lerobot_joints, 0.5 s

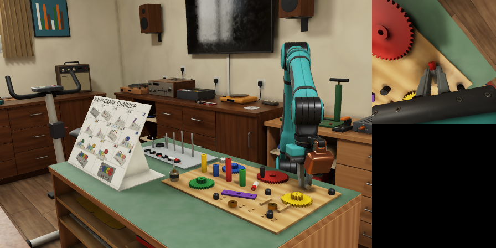R joints -40 11 99 0 70 -20, 588 449 26, -1 0 -100, -87 50 1, 13. Camera 1467 1043 446, -58 -79 -22, -80 60 -4
{"j1.pos": -40.3, "j2.pos": 11.0, "j3.pos": 98.7, "j4.pos": 0.4, "j5.pos": 70.2, "j6.pos": -19.9, "grip.pos": 12}

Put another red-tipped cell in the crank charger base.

{"j1.pos": -29.0, "j2.pos": 5.4, "j3.pos": 99.4, "j4.pos": 0.0, "j5.pos": 75.1, "j6.pos": -38.9, "grip.pos": 0}
